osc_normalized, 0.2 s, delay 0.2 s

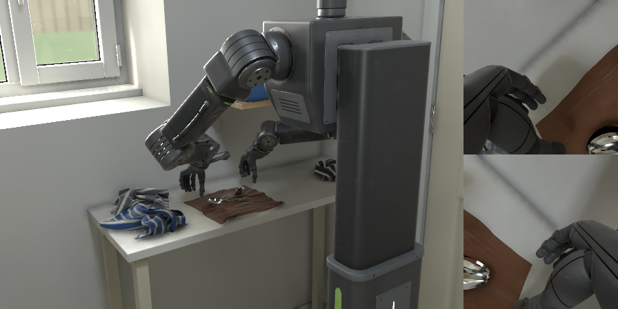R 578 -117 845, 4 2 -100, 100 1 4, 53, tips 13 6 105, 17 72 106, 4 71 105, -10 70 102, -23 70 92. L 568 94 844, 2 -2 -100, -100 0 -2, 50, tips 13 -8 105, 18 -70 105, 3 -71 105, -10 -70 102, -23 -70 92. Base. Camera -798 792 1420, 82 -50 -29, -53 -85 -3

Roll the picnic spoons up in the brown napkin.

[0.026, 0.032, -0.020, -0.010, 0.016, 0.006, 0.16, 0.000, 0.031, 0.000, -0.003, -0.024, 0.000, 0.000, -0.019, 0.000, 0.000, -0.019, 0.000, -0.001, -0.022, -0.001, 0.023, 0.003, -0.015, 0.006, 0.003, 0.000, 0.10, 0.000, -0.013, 0.000, 0.000, 0.020, 0.000, 0.000, 0.019, 0.000, 0.000, 0.019, 0.000, 0.000, 0.020, -0.001, 0.000, 0.000, 0.000]
